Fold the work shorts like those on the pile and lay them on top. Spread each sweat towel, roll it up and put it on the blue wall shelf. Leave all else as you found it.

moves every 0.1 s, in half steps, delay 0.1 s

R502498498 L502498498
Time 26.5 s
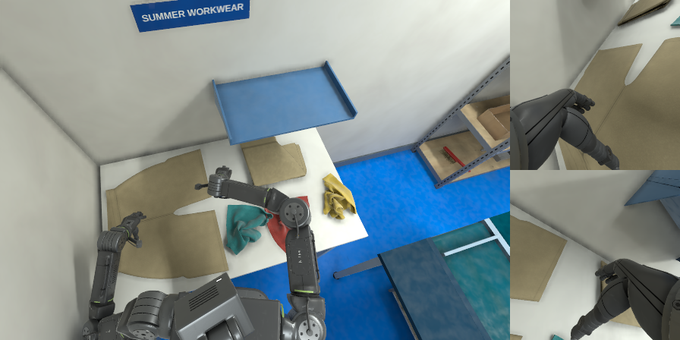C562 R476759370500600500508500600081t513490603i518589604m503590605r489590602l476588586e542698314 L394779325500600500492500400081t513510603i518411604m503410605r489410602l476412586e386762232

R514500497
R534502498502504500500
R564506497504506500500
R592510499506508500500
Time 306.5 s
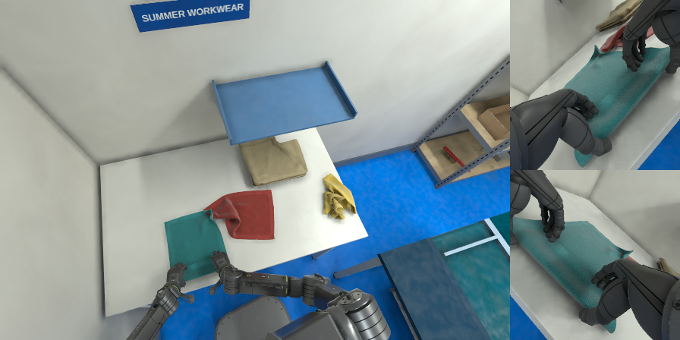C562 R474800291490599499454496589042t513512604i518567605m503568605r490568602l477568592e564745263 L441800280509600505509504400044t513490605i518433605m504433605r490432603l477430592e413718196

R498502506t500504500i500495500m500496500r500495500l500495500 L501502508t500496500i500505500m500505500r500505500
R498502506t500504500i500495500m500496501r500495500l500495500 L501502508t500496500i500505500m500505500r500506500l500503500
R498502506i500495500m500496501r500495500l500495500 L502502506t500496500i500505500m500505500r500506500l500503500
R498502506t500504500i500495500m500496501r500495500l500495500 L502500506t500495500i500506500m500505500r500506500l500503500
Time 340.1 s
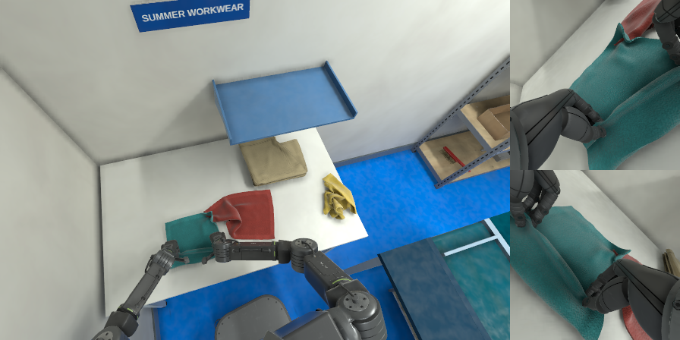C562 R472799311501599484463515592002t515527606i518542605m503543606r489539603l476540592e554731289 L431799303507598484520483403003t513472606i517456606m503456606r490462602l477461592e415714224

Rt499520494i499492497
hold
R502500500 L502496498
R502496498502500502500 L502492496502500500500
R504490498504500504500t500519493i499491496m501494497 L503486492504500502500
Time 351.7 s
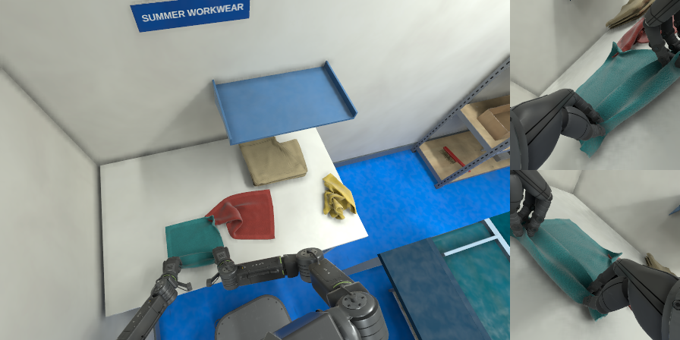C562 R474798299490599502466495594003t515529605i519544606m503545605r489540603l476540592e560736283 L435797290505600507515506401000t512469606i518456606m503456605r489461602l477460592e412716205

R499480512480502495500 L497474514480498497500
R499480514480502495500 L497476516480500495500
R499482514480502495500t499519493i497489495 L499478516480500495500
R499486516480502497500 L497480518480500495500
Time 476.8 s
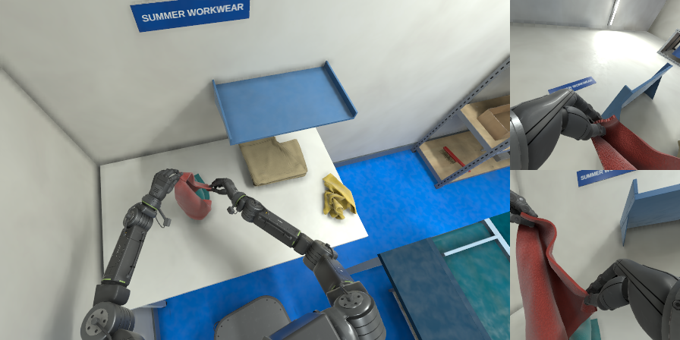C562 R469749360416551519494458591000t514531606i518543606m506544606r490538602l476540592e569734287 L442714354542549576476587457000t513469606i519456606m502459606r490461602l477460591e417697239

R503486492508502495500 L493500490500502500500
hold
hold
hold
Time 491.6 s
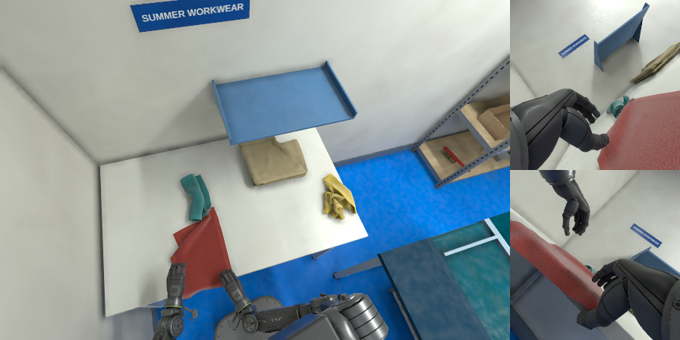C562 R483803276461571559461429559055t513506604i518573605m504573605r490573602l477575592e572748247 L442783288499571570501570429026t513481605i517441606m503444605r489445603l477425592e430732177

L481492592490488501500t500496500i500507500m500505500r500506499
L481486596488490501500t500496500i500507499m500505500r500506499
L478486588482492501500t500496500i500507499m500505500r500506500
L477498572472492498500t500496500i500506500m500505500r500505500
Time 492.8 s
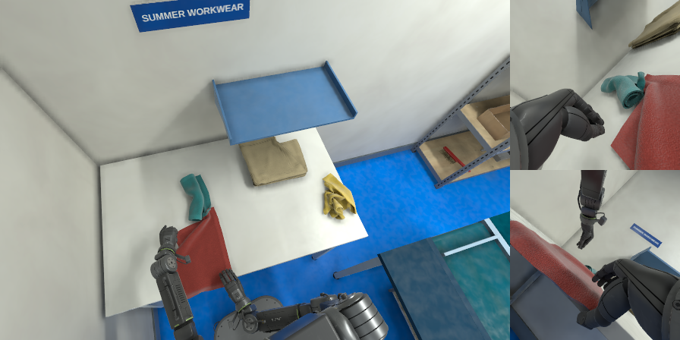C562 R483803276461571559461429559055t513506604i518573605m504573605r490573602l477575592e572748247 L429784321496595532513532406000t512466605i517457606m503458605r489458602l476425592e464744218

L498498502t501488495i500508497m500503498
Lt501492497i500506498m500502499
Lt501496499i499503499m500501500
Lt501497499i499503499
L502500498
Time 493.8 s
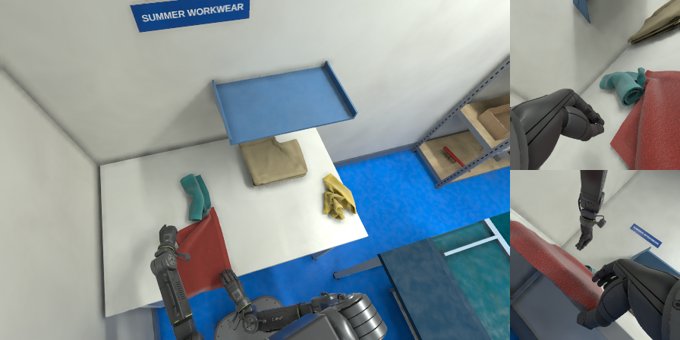C562 R483803276461571559461429559055t513506604i518573605m504573605r490573602l477575592e575752248 L429787321495595530514531406000t512465604i518458606m503459605r489458602l476425592e463748219

R500500500e522542502 L502542498e500546502
Re520542503 L502542500e500544502
Re516536501 L502536500e498538502
Re512528501 L502528500e498530502
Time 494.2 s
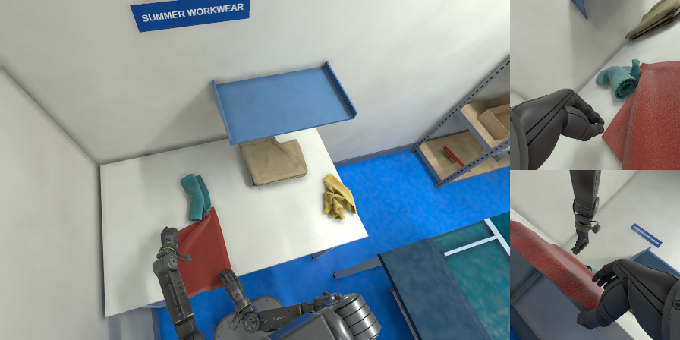C562 R483803276461571559461430559055t513506604i518573605m504573605r490573602l477575592e578759248 L429794321495595530514531406000t512465604i518458606m503459605r489458602l476425592e463755219

R502500498 L500518498e498520500
R502500498
hold
hold
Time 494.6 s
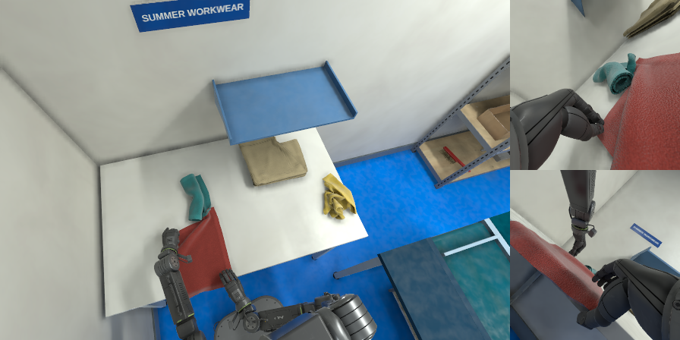C562 R483803276461571559461429559055t513506604i518573605m504573605r490573602l477575592e579761248 L429797321495595530514531406000t512465604i518458606m503459605r489458602l476425592e463758219

hold
L502504500t501496499
L500508502e488498499
L500510502e482496497
L498510502i500502499e478496498
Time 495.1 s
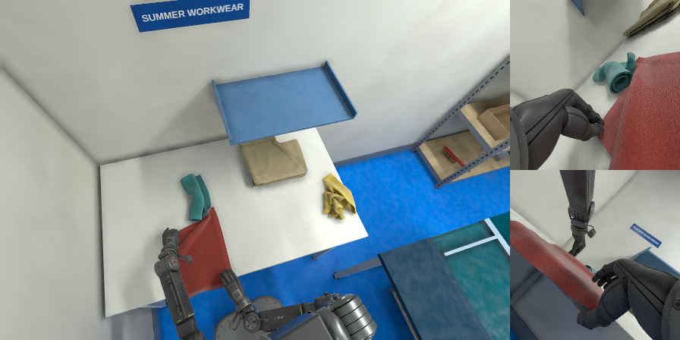C562 R483803276461571559461429559055t513506604i518573605m504573605r490573602l477575592e579761248 L429798321495595530514531406000t512465604i518458606m503459605r489458602l476425592e462757219

L498512502t500497498e480496497
L498512500e480498499
Lt501491497i500506498m501503499r500504500
L500504500t503480492i498512495m501506497
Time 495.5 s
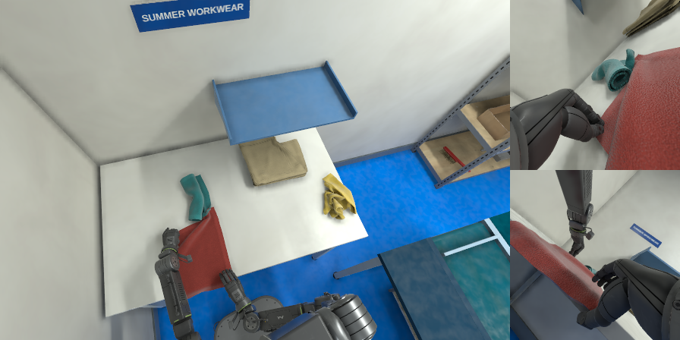C562 R483803276461571559461429559055t513506604i518573605m504573605r490573602l477575592e579761248 L428800322495595530514531406000t512466604i518459605m503459605r489458602l476425592e459757218

Lt505472486i497517492m501508496l501501500
hold
Li496513493
Lt505478487l500501500
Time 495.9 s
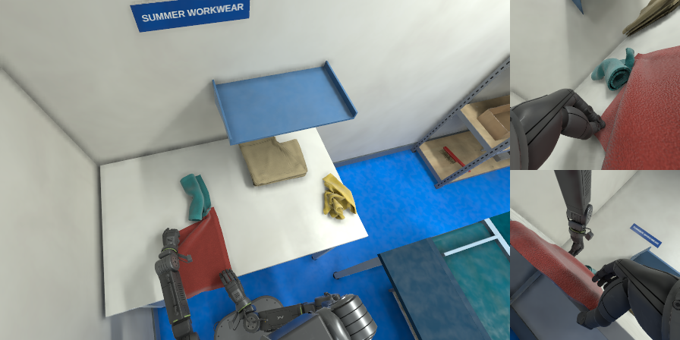C562 R483803276461571559461429559055t513506604i518573605m504573605r490573602l477575592e579761248 L428800322495595530514531406000t511460602i518463604m504460605r489462602l477426592e459757218

hold
Ll500501500
L500502498l500501500e492498499
L498504500e484496497
L494502504m500508496l500501500e476494500
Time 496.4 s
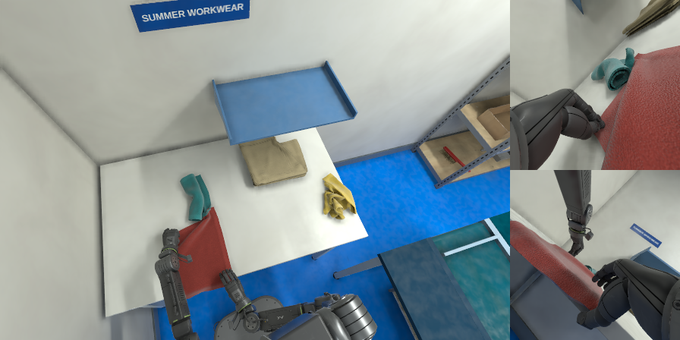C562 R483803276461571559461429559055t513506604i518573605m504573605r490573602l477575592e579761248 L428800322495595530514531406000t511459602i518463604m504460605r489462602l477428592e458757218

L489502509500502498500e470490506
L483502513l500501500e463486513
L479502518500504500500e459482517
L477502520500504500500l500501500e457480519
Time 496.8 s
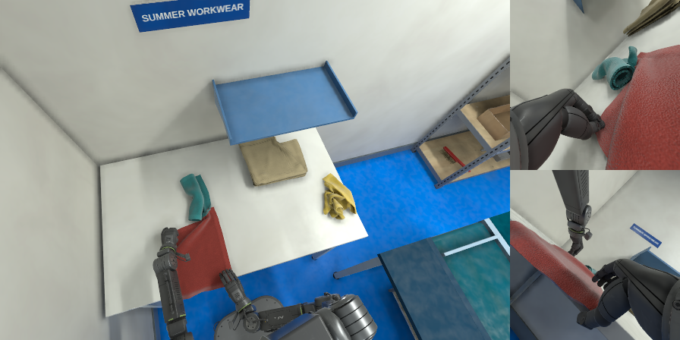C562 R483803276461571559461429559055t513506604i518573605m504573605r490573602l477575592e579761248 L426800324496595531513531406000t512460602i518463604m506460605r489462602l477429592e452755219

L478502522500504500500e460478523
L478502522e464476525
L478502524500502500500l500501500e468474528
L478502524e470474530
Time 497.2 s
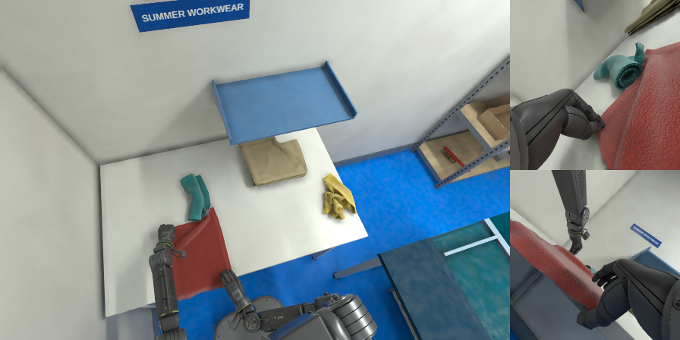C562 R483803276461571559461429559055t513506604i518573605m504573605r490573602l477575592e579761248 L422800328496595531511531406000t512460602i518463604m506460605r489462602l477430592e446751223

L480502524e476474532
L482502525
L485502521
hold
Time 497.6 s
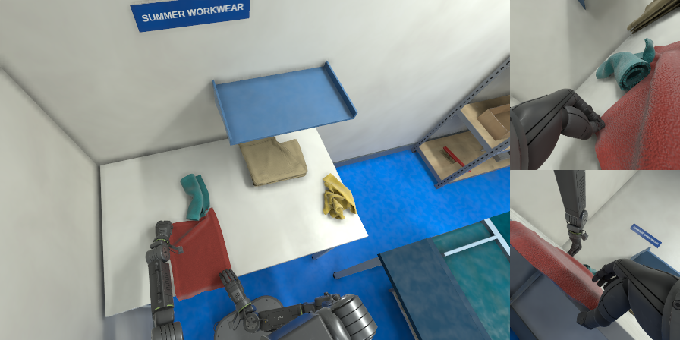C562 R483803276461571559461429559055t513506604i518573605m504573605r490573602l477575592e579761248 L419801332497595531511531406000t512460602i518463604m506460605r489462602l477431592e443747228

L498502506
hold
hold
hold
L502502506
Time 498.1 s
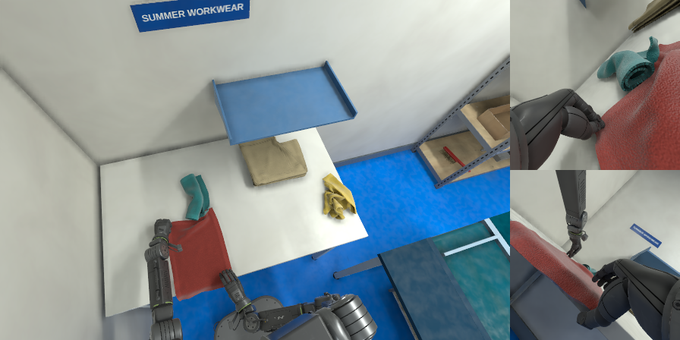C562 R483803276461571559461429559055t513506604i518573605m504573605r490573602l477575592e579761248 L418800333496595531511531406000t512460602i518463604m506460605r489462602l477431592e443746229

L501502512500498500500
L499502518
L499502520500498500500
L499502520500496500500
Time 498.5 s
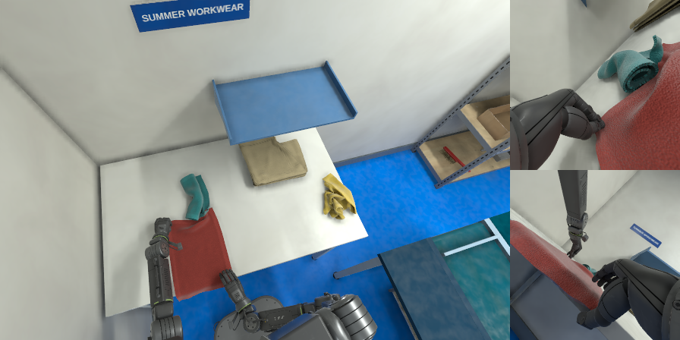C562 R483803276461571559461429559055t513506604i518573605m504573605r490573602l477575592e579761248 L418800335496595531512531406000t512460602i518463604m506460605r489462602l477431592e443744233

L499502520
L499502520
L499502520500498500500
hold
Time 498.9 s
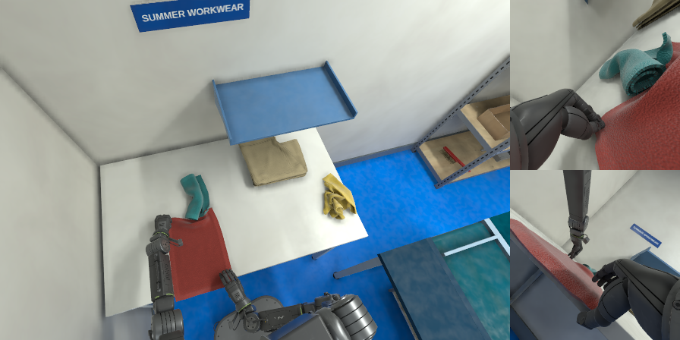C562 R483803276461571559461429559055t513506604i518573605m504573605r490573602l477575592e579761248 L417801339496595531514531406000t512460603i518463604m506460605r489462602l477431592e443741237

hold
L502502502
hold
hold
hold
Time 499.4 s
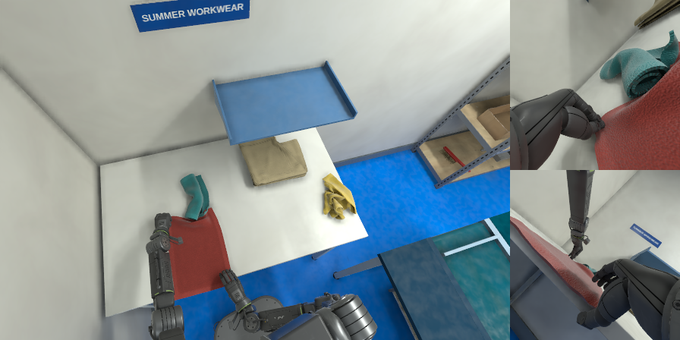C562 R483803276461571559461429559055t513506604i518573605m504573605r490573602l477575592e579761248 L417801340496595531514531406000t512460602i518463604m506460605r489462602l477431592e444740239

L504502496
L505502492
L505502490
hold
hold
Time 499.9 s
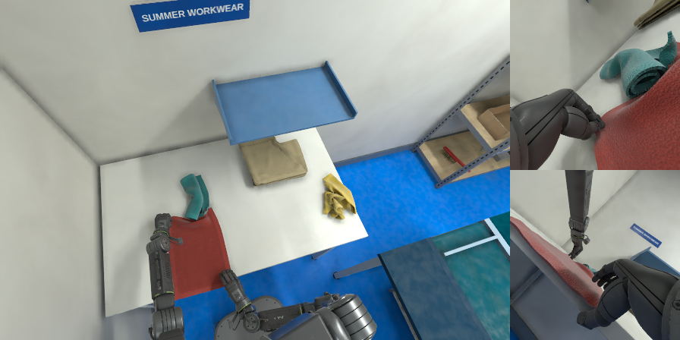C562 R483803276461571559461429559055t513506604i518573605m504573605r490573602l477575592e579761248 L417800339496595531514531406000t512460602i518463604m506460605r489462602l477431592e444742237

hold
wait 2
L502498498
R500502500e494488500 L502488498e502486502
Re488476501 L502478498e502474502
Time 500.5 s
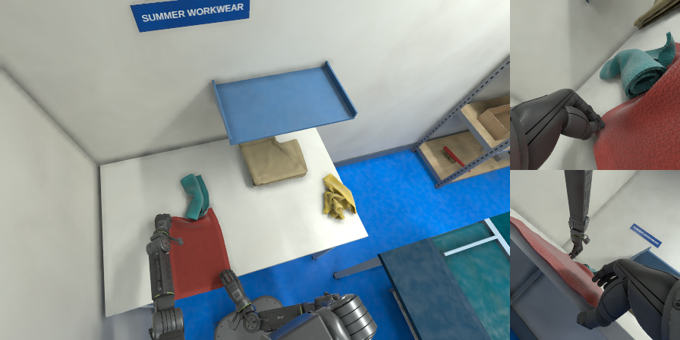C562 R483803276461571559461429559055t513506604i518573605m504573605r490573602l477575592e579761248 L417800339496595531514531406000t512460602i518463604m506460605r489462602l477431592e444742237

Re484464499 L504466498e502460504
Re480460499 L504456498l500501500e500454502
R502498498e478456500 L504452498e500452502
Re478456500 L502452498e500452502
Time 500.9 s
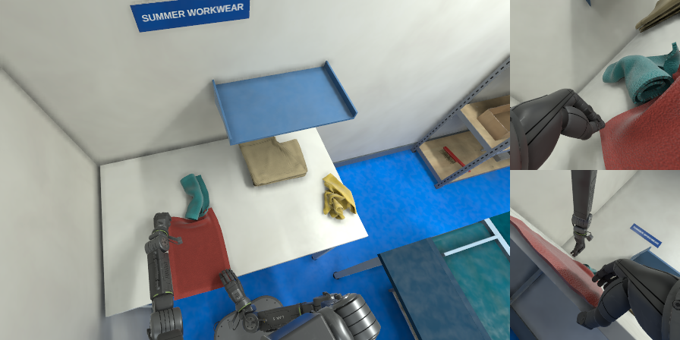C562 R483803277461571559461429559055t513506604i518573605m504573605r490573602l477575592e576754248 L418794339496595531514531406000t512460602i518463604m506460605r489462602l477432592e444735237

R502498498e478460500 L502458498t503485493i498507497m498504497r500496500e500456502
Re482468499 L502464498e500464502
R502498498 L502474498t503483491i499508496r500497500e500474502
Lt504490495i502505498m500503498
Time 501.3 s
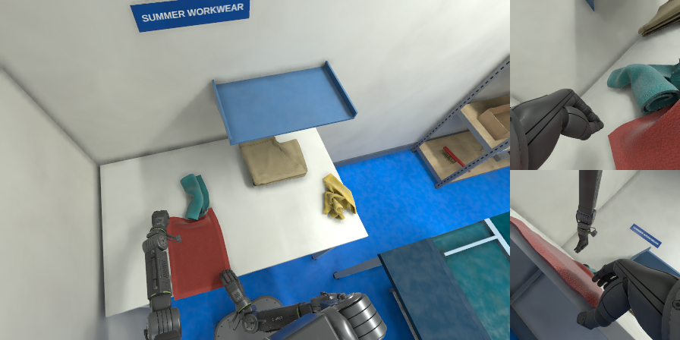C562 R483803276461571559461429559055t513506604i518573605m504573605r490573602l477575592e573749248 L418788339496595531514531406000t509460602i516462604m503458605r489458602l477432592e444729237

Lt503499499i503500500m500501500l500499500
Lt501503500i502498501m500500501
Li501498501m499500501
Lt500503500i501498501l500499500
hold
